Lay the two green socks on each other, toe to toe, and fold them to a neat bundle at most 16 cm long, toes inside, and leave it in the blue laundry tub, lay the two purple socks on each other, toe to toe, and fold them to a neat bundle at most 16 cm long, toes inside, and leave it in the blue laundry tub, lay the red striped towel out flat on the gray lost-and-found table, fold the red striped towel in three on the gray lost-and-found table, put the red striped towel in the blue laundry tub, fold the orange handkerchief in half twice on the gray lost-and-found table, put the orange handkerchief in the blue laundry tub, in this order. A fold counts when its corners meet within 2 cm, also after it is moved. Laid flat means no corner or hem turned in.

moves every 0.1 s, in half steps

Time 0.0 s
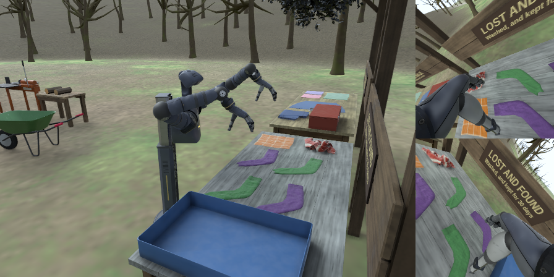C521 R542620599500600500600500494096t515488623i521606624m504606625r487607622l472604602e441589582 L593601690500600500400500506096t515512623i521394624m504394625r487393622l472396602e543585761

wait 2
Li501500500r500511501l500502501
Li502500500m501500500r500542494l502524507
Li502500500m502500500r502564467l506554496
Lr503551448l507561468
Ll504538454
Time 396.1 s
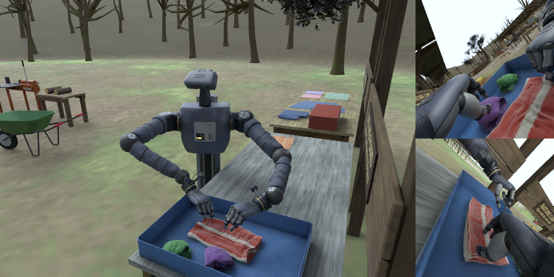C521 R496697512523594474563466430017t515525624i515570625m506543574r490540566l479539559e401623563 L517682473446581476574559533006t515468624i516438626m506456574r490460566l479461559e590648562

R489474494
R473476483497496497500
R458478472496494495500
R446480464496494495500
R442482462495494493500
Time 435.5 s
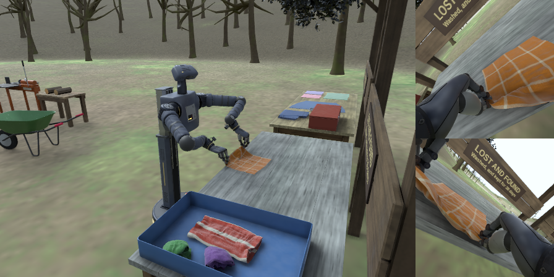C521 R528702671536590475574456450000t513541624i524547625m506551626r490543556l478542551e466648623 L562692714508600496412509547000t514462625i524451625m507449626r490457556l478458551e565628802

R520470470515492524500t507539478
R519470468515492524500e472440471
R519472468515492524500e474440474
R517472469514492522500
R517474473513492521500
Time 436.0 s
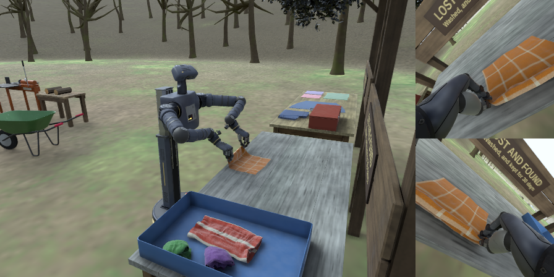C521 R532694664516598490585481452000t513541624i524547625m506552626r490543556l478542551e458633616 L562692714508600496412509547000t514462625i524451625m507449626r490457556l478458551e565628802

R513482479512494517500
R507488486507498510500
R503494492502500506500
R501498497 Lm497519488
R500500500500500500500
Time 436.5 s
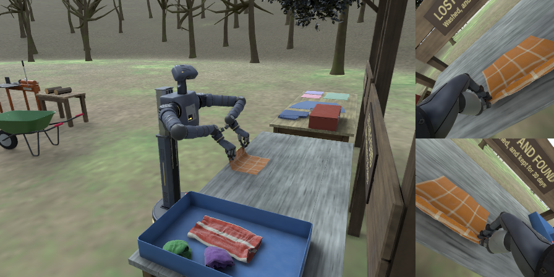C521 R534691661507600496588492453000t513541624i524547625m506552626r490543556l478542551e456628614 L562692714508600496412509547000t514462625i524451625m507449626r490457556l478458551e565628802

hold
R499500498 L502498499
R508494492 L508492494501500502500
R519486488501502502500 L519486488502502504500
R534478479502504506500 L536480478502502506500
R548476469505504507500e520474507 L552476469503504507500
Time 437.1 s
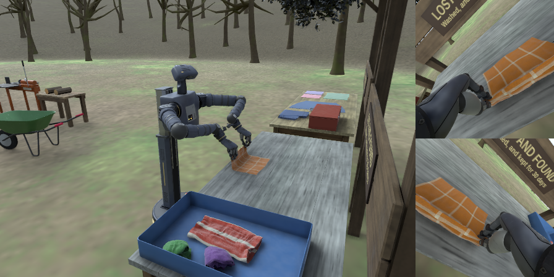C521 R538689658506600496587493452000t513541624i524547625m506552626r490543556l478542551e458627615 L567689711506600497413507548000t514462625i524451625m507449626r490457556l478458551e565627801

R559482464505502507500 L560480463505504507500
R563490460504500509500 L565490459505502507500
R564504457504500509500 L567504458504500509500e502494460
R563516460505500507500 L567516458504500509500
R559532464505500507500 L562530461505500507500
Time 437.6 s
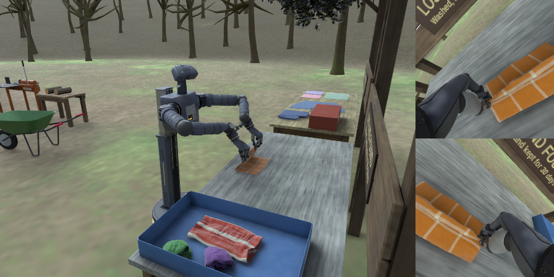C521 R555688647498600501587503451000t513542624i524548625m506552626r490543556l478542551e466624618 L584688700497600501413497550000t514462625i524451625m507449626r490457556l478458551e566624792

R553544467505500507500 L555542466505500507500
R545552472503500507500e538520523 L548552471503500507500
R537554475503500507500e534520523 L541554474502500506500
R527542482e525518518 L529544481502500504500
R517528488501500502500 L517530488501500502500
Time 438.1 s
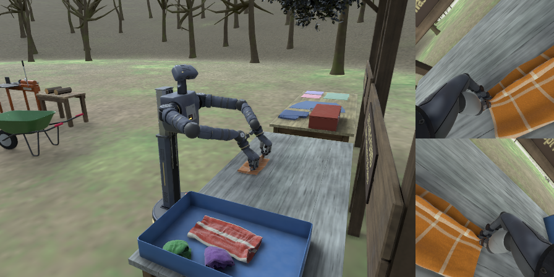C521 R567700640491599505586510451000t513542624i524548625m506552626r490543556l478542551e475629624 L596700692491599505414490549000t514461625i524451625m507449626r490457556l478458551e564631780

R507514495 L507514497
hold
hold
hold
hold
